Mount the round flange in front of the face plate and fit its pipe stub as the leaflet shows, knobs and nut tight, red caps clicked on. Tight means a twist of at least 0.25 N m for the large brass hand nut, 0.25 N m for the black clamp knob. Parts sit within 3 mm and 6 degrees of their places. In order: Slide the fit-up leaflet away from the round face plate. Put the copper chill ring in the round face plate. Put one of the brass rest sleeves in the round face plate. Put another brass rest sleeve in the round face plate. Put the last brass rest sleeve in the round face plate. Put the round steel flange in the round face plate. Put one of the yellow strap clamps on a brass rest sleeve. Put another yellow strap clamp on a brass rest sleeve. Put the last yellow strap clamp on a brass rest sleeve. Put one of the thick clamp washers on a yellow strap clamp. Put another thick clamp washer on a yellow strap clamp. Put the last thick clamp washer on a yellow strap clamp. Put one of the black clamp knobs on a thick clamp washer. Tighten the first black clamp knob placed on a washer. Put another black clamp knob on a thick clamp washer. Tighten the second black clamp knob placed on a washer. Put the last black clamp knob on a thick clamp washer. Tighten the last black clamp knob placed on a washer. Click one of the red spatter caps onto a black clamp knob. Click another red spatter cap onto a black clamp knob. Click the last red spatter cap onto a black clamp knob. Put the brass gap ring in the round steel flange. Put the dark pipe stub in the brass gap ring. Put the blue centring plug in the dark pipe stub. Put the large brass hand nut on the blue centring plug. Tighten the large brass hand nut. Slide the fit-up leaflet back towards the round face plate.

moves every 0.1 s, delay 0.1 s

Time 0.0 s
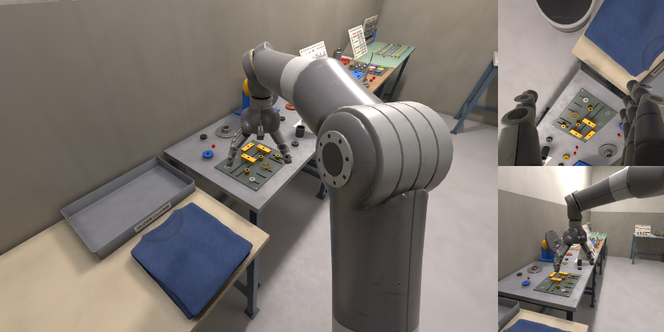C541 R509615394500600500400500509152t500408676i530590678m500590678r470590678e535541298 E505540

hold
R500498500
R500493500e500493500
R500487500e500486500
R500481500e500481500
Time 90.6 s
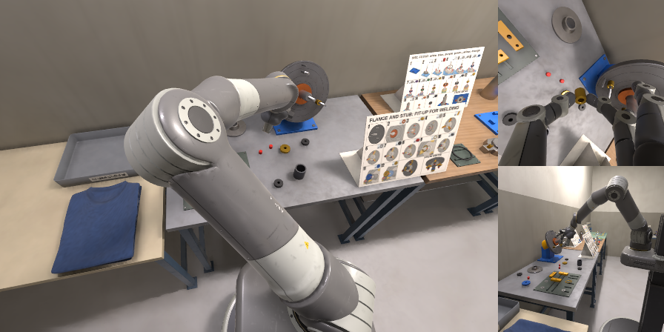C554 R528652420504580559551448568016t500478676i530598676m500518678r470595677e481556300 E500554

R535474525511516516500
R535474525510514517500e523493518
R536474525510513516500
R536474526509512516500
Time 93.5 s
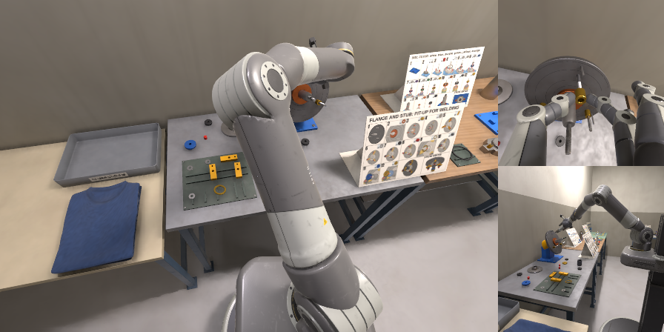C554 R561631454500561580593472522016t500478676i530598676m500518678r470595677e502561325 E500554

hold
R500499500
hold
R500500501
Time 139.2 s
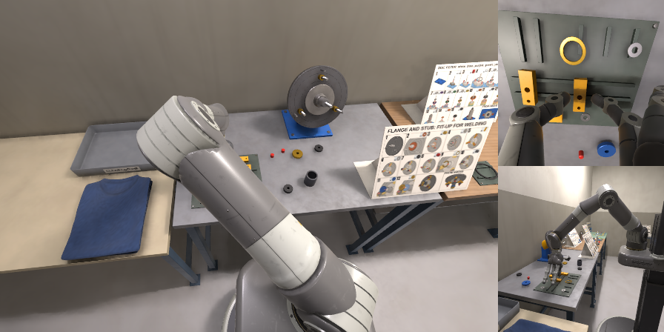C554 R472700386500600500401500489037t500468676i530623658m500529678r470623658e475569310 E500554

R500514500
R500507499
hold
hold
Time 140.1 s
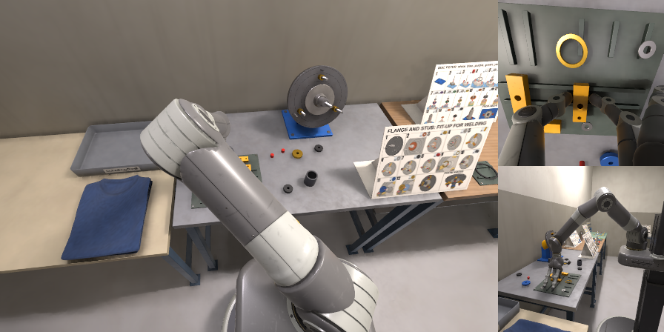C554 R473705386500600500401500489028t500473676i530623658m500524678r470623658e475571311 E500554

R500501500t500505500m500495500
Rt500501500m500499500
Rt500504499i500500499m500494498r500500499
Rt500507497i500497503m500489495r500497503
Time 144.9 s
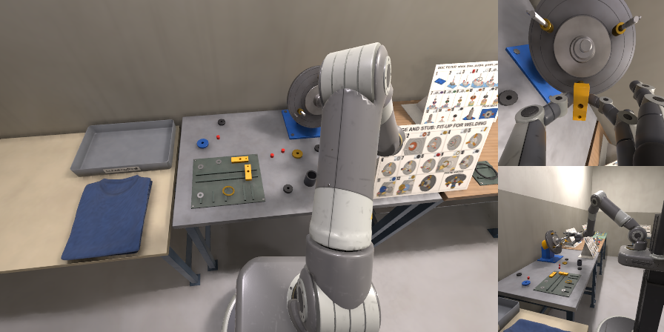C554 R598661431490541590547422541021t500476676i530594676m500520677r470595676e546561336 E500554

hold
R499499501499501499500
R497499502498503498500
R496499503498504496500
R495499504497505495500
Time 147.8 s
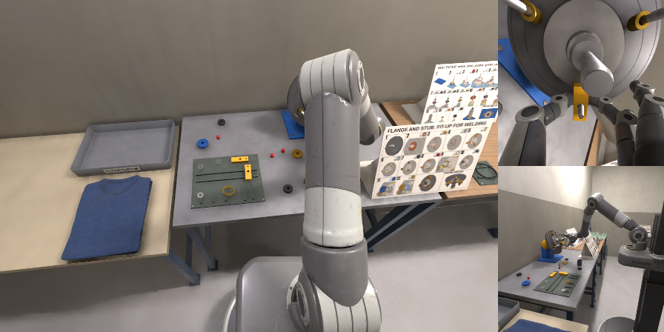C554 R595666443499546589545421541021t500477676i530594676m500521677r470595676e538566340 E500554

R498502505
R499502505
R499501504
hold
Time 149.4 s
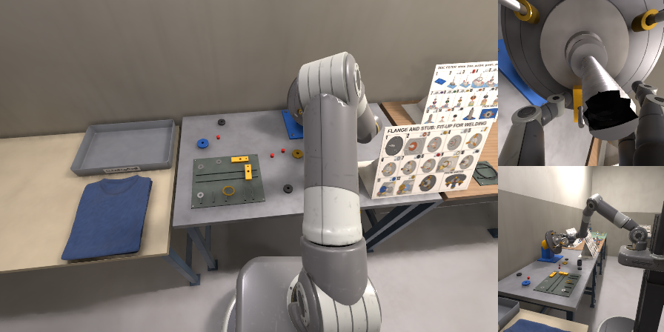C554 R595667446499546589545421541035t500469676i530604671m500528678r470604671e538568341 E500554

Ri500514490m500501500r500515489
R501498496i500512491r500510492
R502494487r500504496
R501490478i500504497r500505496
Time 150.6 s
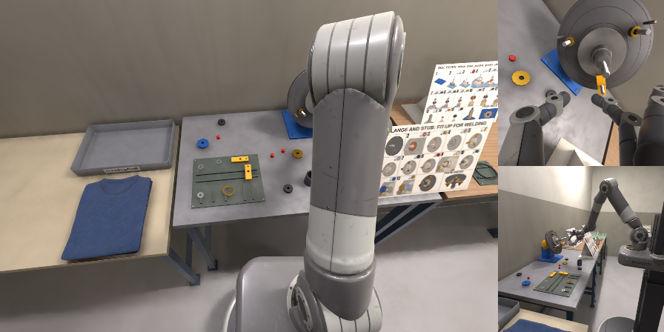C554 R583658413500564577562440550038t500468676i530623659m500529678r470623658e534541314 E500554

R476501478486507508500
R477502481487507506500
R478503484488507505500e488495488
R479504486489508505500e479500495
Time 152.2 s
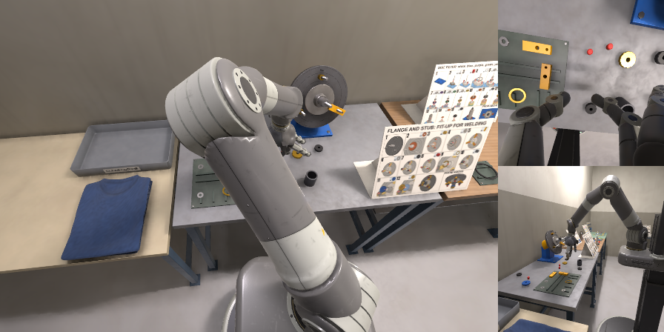C554 R521679389501600508599498517038t500468676i530623659m500529678r470623658e485557308 E500554

R456524500494506501500
R462525500496505501500
R472525500498504501500
R483522500
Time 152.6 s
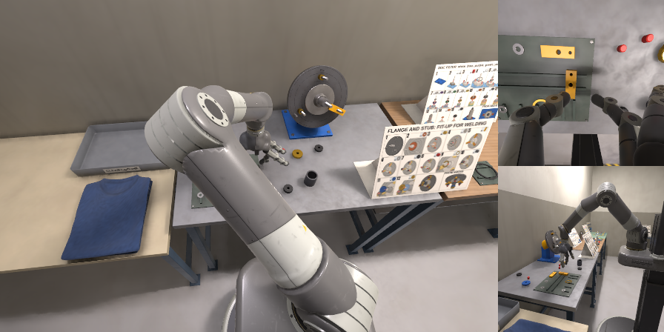C554 R503690388500600500600500507038t500468676i530623659m500529678r470623658e477568310 E500554

R492516500500501501500
R499510500
R501505500
hold
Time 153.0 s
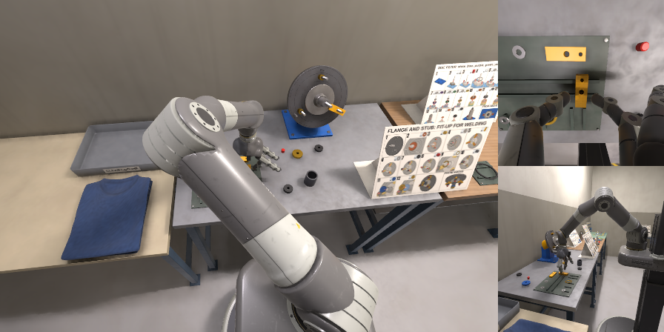C554 R500696389500600500600500506038t500468676i530623659m500529678r470623658e475571311 E500554

hold
hold
hold
R501509500
R502517500500499499500
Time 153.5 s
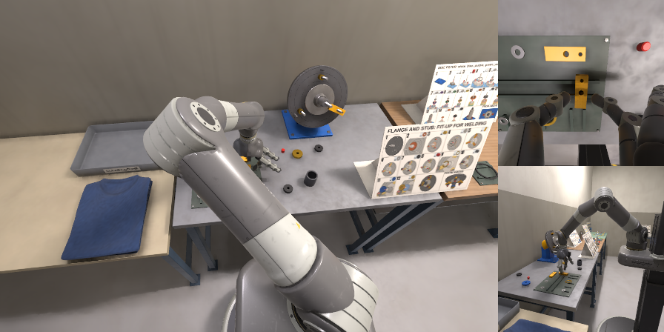C554 R500697389500600500600500506038t500468676i530623659m500529678r470623658e475572312 E500554

R503518501
R501513501
R500507499
R500502500
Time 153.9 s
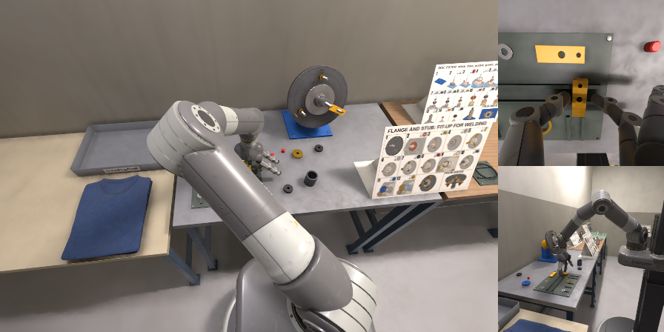C554 R500704389501600499600500507038t500468676i530623659m500529678r470623658e475575314 E500554

R500500500
hold
Rt500505500i500502498m500496500
Rm500495500
Rt500505500m500495500
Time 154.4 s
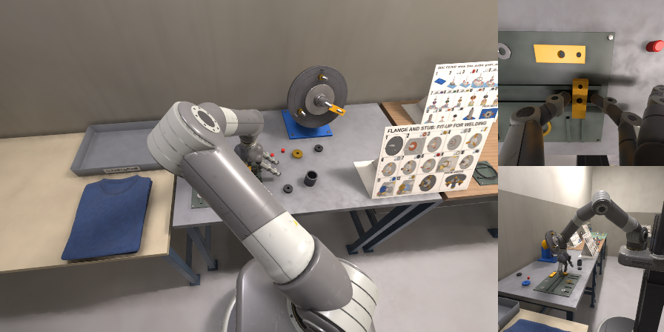C554 R500704389501600500600500507032t500471676i530622659m500526678r470623658e475575315 E500554

Rt500505500m500495500
Rt500502500m500495500
Rt500499500m500495500
Rt500499500m500495500
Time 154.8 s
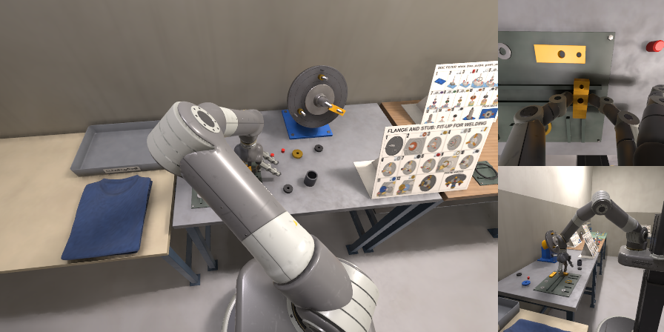C554 R500704389501600500600499507024t500473676i530622660m500521678r470623658e474575314 E500554

Rt500505499i500502498m500494498r500501499
Rt500513496i500499501m500484493r500498502
Rt500520493i500495504m500475488r500494505
Rt500520492i500492506m500473487r500491507
Rt500520492i500492506m500473487r500491507
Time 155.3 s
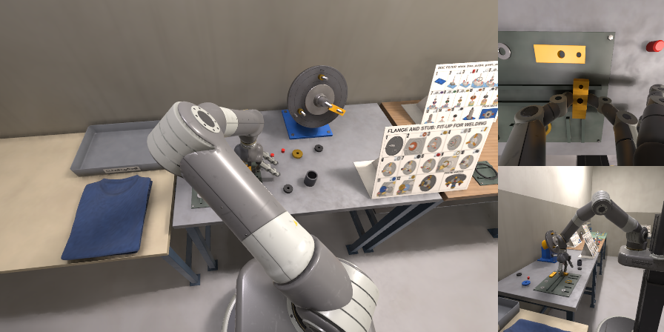C554 R500705389501600500600500507020t500476676i530616664m500519677r470616665e474575314 E500554

Ri500492506r500494504
Rt500519493i500492505r500498502
Ri500493504r500499500
R500498500
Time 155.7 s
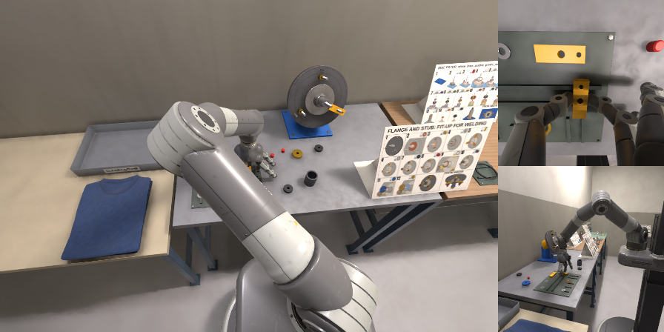C554 R500705389501600500600499507020t500476675i530606671m500519677r470607671e474575315 E500554

R501489500i500494503r500498501
R502478501i500493504r500494504
R506469503502500500500e504484490
R512464506503500501500i500495502r500496502e507481490
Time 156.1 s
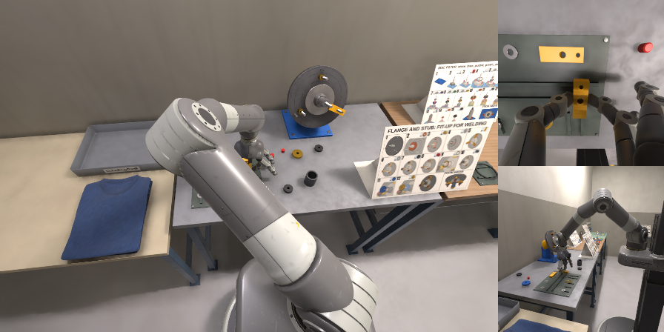C554 R501696389500600501600500507020t500476675i530599675m500519677r470603673e476570311 E500554

R520462511505500501500r500500499e513478492
R526462514507500501500i500498501r500500499
R529463515509500501500i500498501r500497501
R530463515510499501500r500494503
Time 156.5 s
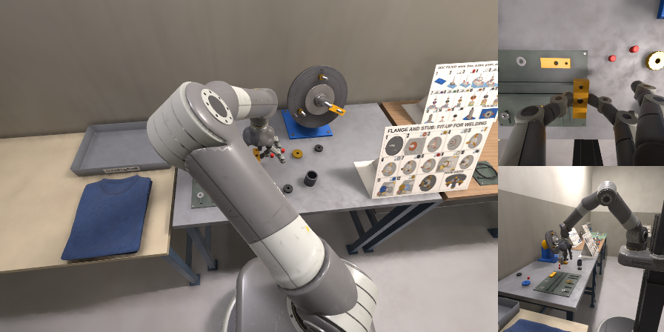C554 R512680395498599512600501507019t500476675i530596676m500519677r470601673e483560308 E500554

R532464515511499501500
R533465515513500501500r500495502
R533466514514500501500
R533466514515499501500
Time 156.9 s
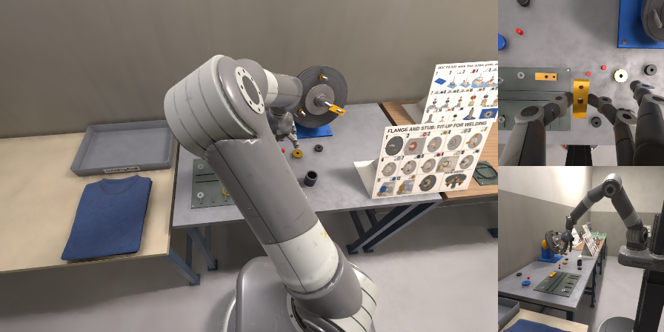C554 R526664402496595531600501508019t500476675i530595676m500519677r470594676e494548303 E500554

R534467514516499501500
R535468514516500502500
R535469515517500502500e538479488
R534470516518499501500
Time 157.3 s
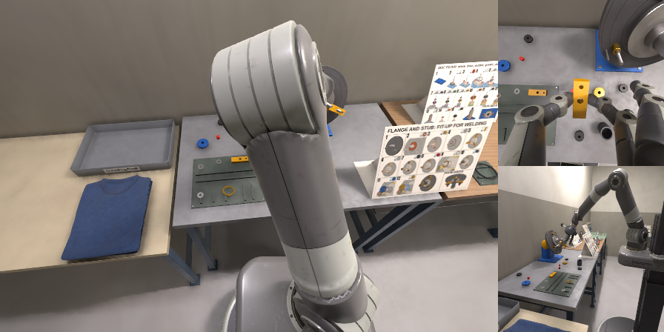C554 R541650410493584553600502510019t500476675i530595676m500519677r470594676e510538298 E500554

R535472518518499501500
R536473519517500502500
R536476522517500502500e519499508
R535478525517500502500
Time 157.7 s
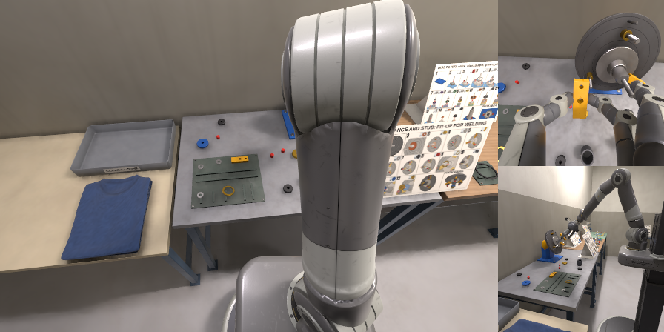C554 R557638419491568573599501511019t500476675i530595676m500519677r470594676e524534298 E500554

R535481528517500501500
R536483530516500501500
R533487531513500501500
R528492531511500501500
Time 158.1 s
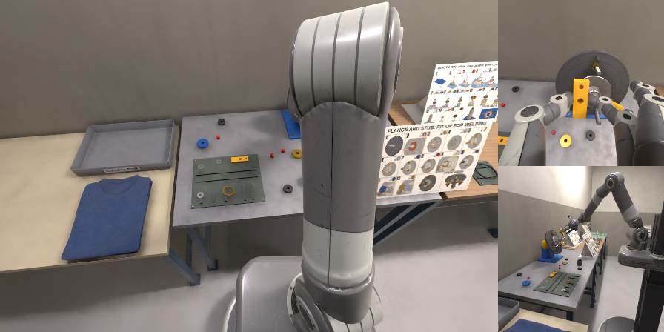C554 R572630432490550586599500511019t500476675i530595676m500519677r470594676e527540310 E500554

R519497529509500501500
R511501524506500501500
R503504518
R499504511
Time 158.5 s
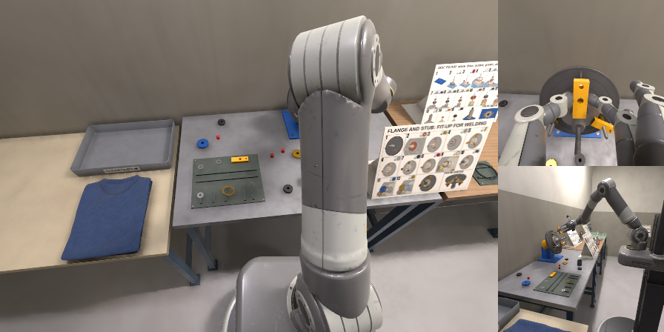C554 R579630442489543590599500511019t500476675i530595676m500519677r470594676e529546319 E500554

R497502506
hold
hold
R500500499
hold
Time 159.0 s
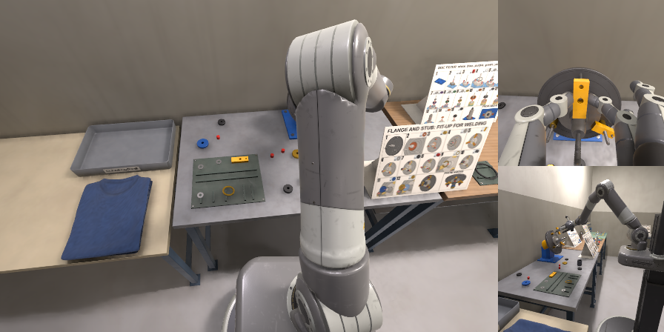C554 R578631444489542590599501511019t500476675i530595676m500519677r470594676e528548322 E500554

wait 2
R499500500500500499500
R499501501500501498500
R499502502499502498500
R499502503
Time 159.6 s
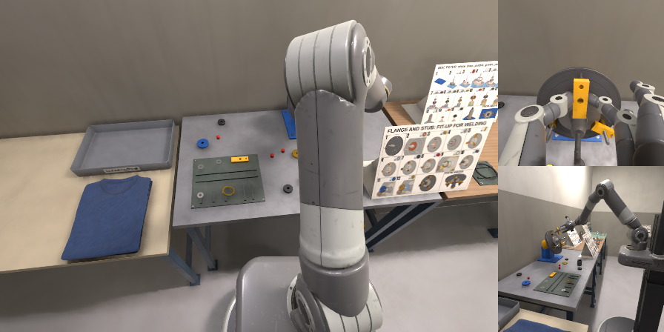C554 R578631444491542590599499511019t500476675i530595676m500519677r470594676e528548322 E500554

R499501504
R500501504
R500502504
R499502505
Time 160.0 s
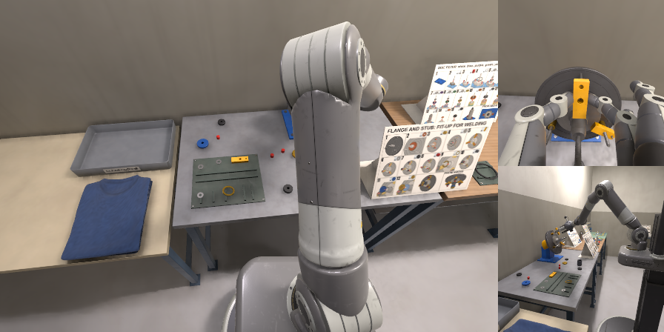C554 R578632446492543590600498510019t500476675i530595676m500519677r470594676e527549323 E500554

R500502505
R500501504
R499501504
R499502504
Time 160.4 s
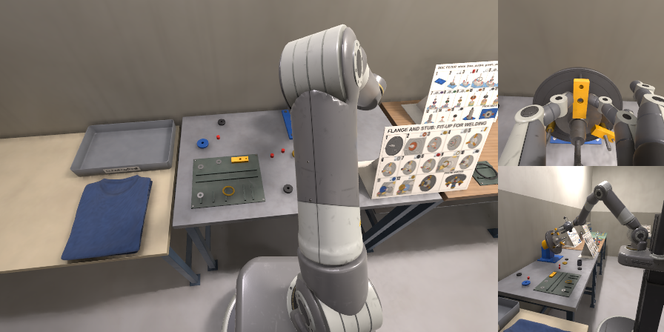C554 R578633449492543590600498510019t500476675i530595676m500519677r470594676e527551325 E500554

R499502504
R499501505
R499501505
R499501504
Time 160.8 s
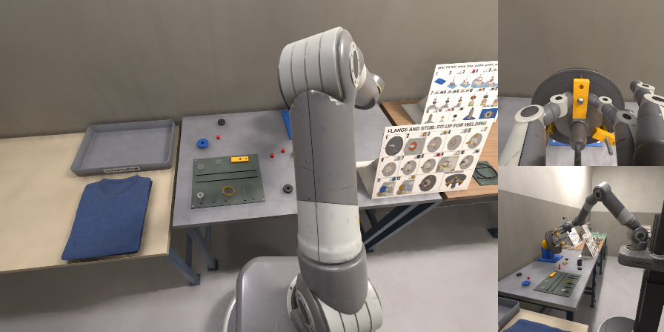C554 R577634451492543590600498510019t500476675i530595676m500519677r470594676e526552327 E500554

R500502504
R500502504
R499502505
R499501505
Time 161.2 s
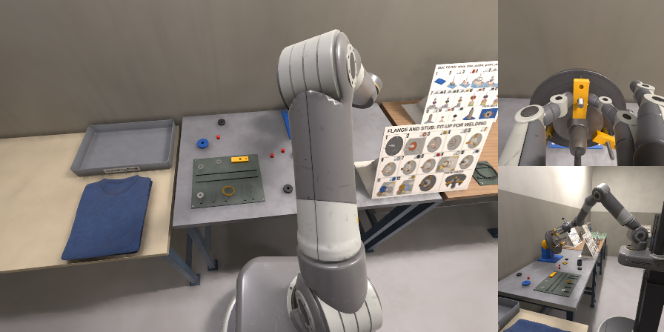C554 R577635453492543590600498510019t500476675i530595676m500519677r470594676e526554328 E500554

R500501504
R500501504
R500502504
R500502504
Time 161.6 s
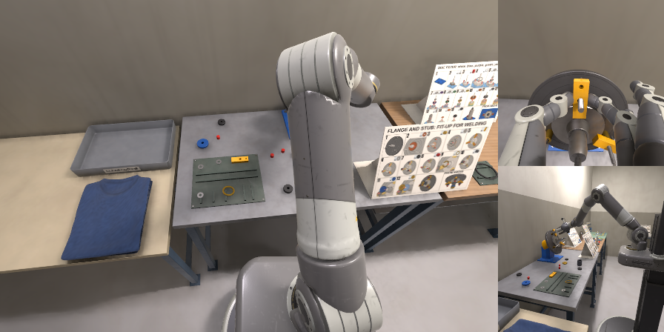C554 R577636455492543590600498510019t500476675i530595676m500519677r470594676e526555329 E500554

R499501504
R499501504
R500501503
hold
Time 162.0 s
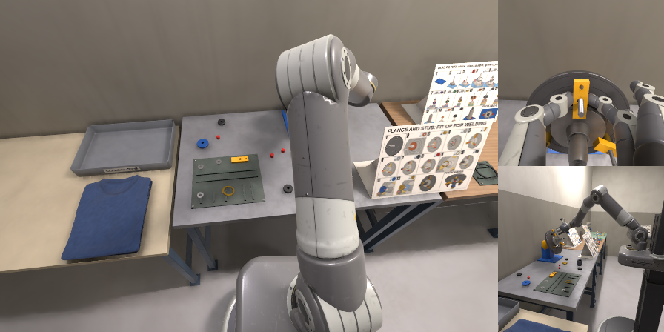C554 R576637457492543590600498510019t500476675i530595676m500519677r470594676e526557331 E500554

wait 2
R500500501t500510497m500486495
Rt500499500m500499500
Rt500498500m500501500
Rt500497500m500502500
Rt500497500m500503500
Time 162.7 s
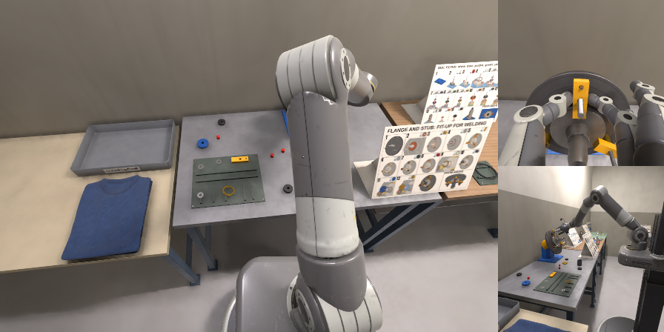C554 R577637457492543590600498510024t500474676i530595676m500521678r470594676e526557331 E500554

hold
Rt500499500i500502499m500502500r500502499
Ri500515492m500502500r500515492
R500498494i500519489m500502500r500520489
R501493484i500519488r500520488
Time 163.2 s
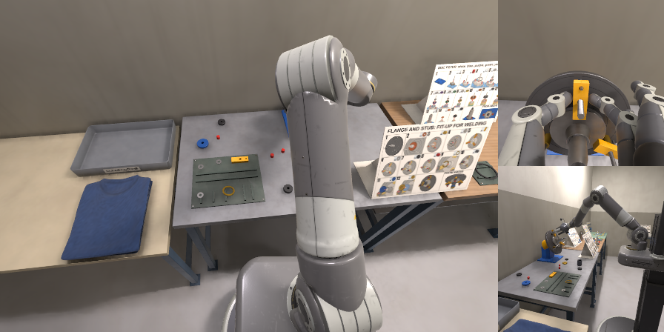C554 R577637457492543590600498510029t500472676i530603672m500524678r470602672e526556330 E500554

R503490476500499499500i500515489m500501500r500516489
R503493472498498497500i500511491r500511492
R500500471496496493500i500507494
R494507469494494489500r500502498e493487482
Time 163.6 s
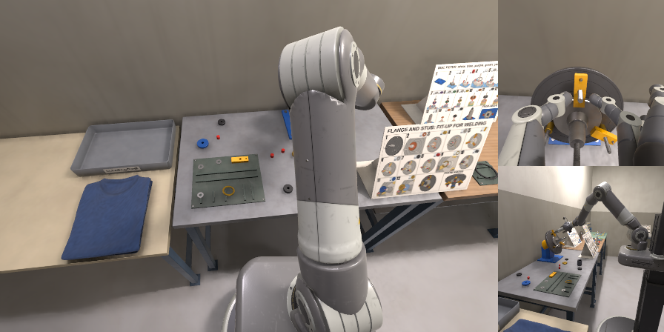C554 R577634446492545589599495512030t500472676i530622659m500525678r470623659e526549323 E500554

R487513468491491485500r500503497e489488482
R477518469488488481500i500501499
R469521472486486479500
R462522475485485480500
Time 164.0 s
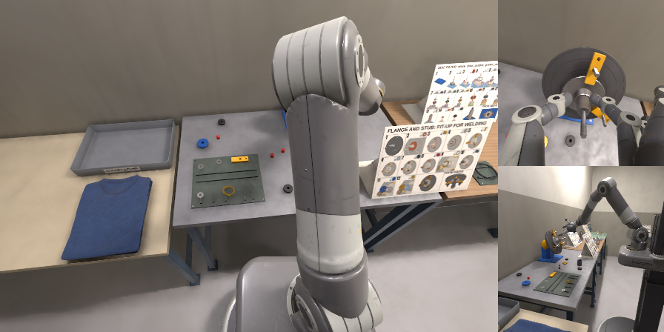C554 R570641432493559580592473528030t500472676i530624657m500525678r470622660e521544314 E500554

R457523479485484481500
R455522483485484482500
R453521485485484484500
R452520487486484486500e469509496
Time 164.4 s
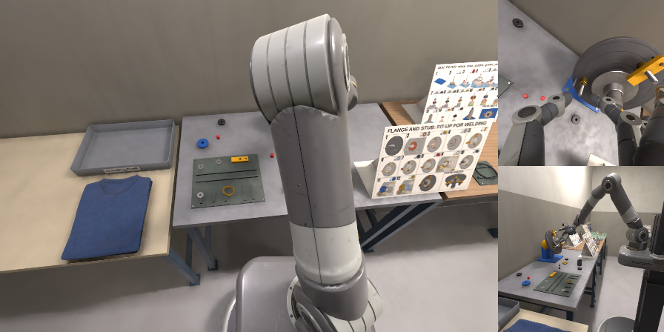C554 R551651423494576564572458556030t500472676i530624657m500525678r470622660e512542308 E500554

R451521489486484488500e464515500
R450522490486483489500e464518502
R452522490486483490500
R452522491486484491500
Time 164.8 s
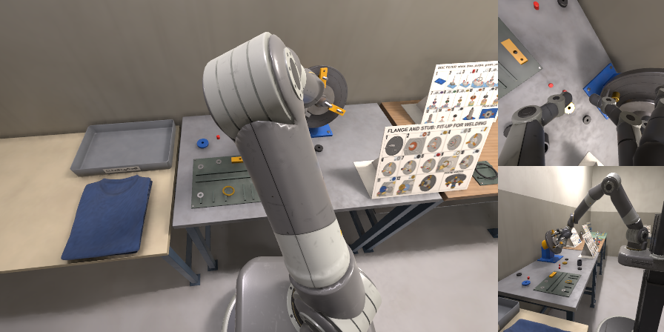C554 R530660417496589546547461579030t500472676i530624657m500526678r470622660e497549308 E500554

R453523492486484492500
R454526492486483493500
R455528491486483494500
R458530491486484495500e481528514
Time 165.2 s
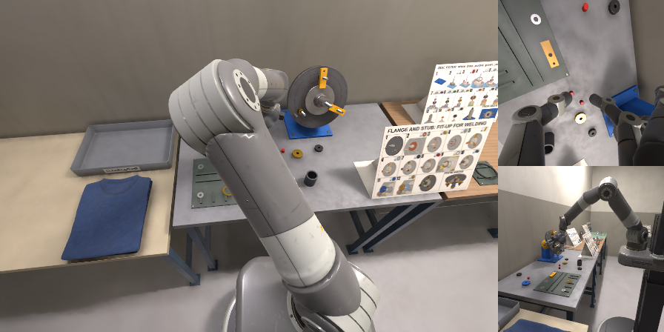C554 R510671413498597525520476595030t500472676i530624657m500526678r470622660e487559312 E500554

R461534491486484497500e485530517
R466539492487485498500
R476538494490488499500
R486535495493492500500
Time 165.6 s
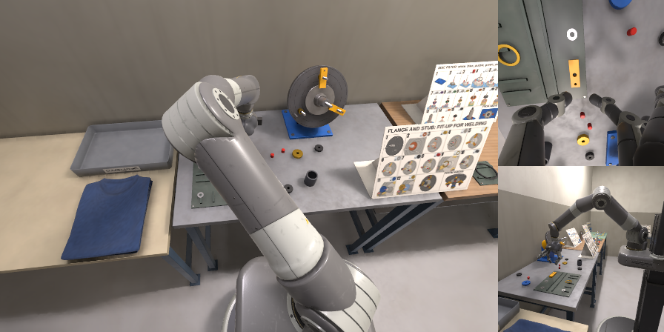C554 R493687408500600505496495600030t500472676i530624657m500526678r470622660e482572320 E500554

R493527496496495500500
R498518498
R500510500
R500504500
